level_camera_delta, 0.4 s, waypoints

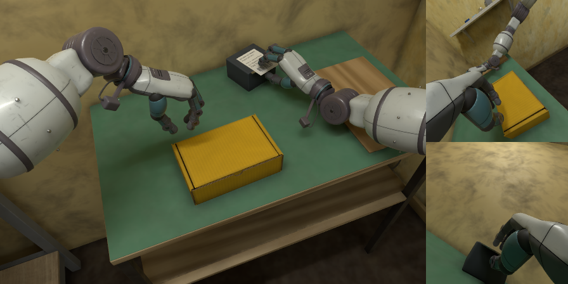R 101 632 799, -55 47 69, -28 -88 38, 25, tips 21 35 153, 30 80 154, 6 81 154. L -130 542 510, 1 100 0, -93 1 -36, 19, tips 21 -38 153, 30 -78 154, 6 -78 154. Base. Camera 710, -8 77 64, 99 10 0

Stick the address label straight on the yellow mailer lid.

R499500501499500500497t500502500i500498500m500496500 L500500500500500500501t500500500i500500500m500500500 B500500499
